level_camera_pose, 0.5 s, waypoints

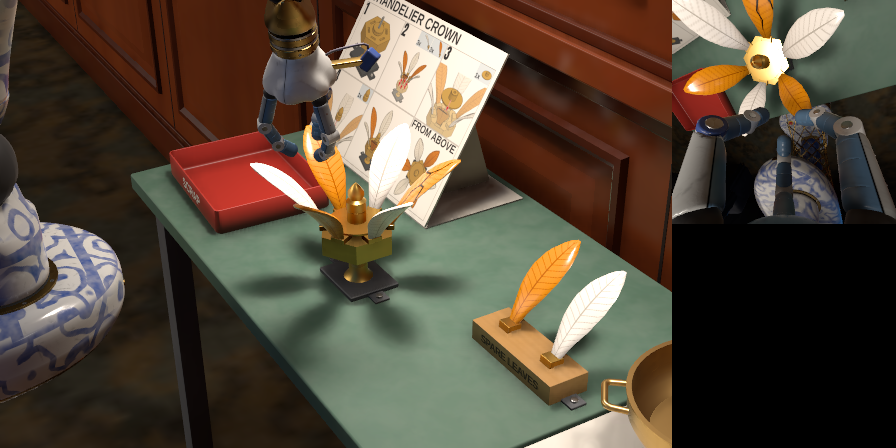R -58 628 1320, 6 98 20, -39 21 -90, 33, tips 0 -27 146, 20 12 145, -20 12 145. Base. Camera 1694, -2 49 87, 100 4 0
R485657580506598520461521410033t500500500i500500500m500500500 B500500500

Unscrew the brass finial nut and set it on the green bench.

R500671600501600500420500440043t500498501i506503502m494503502
